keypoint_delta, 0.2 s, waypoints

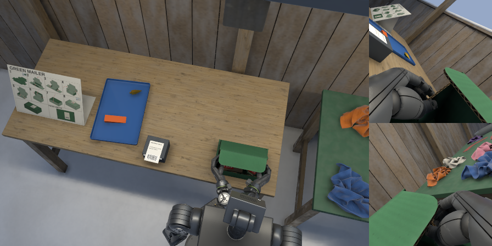R 336 1656 546, -5 31 95, 100 0 5, 1, tips 13 45 101, 18 60 105, 3 58 105, -11 54 101, -23 56 92. L 150 1660 588, 46 -5 89, 89 1 -46, 1, tips 14 -47 101, 19 -61 105, 3 -60 105, -11 -58 102, -23 -57 91. Base. Camera 2594, -2 90 43, 100 2 0

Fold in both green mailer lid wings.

R500500500502501500493501500t500501500i500499500m500500501r500500500l500501500 L500501499498501501506501497t502486492i499511498m500505499r500501500 B500500500
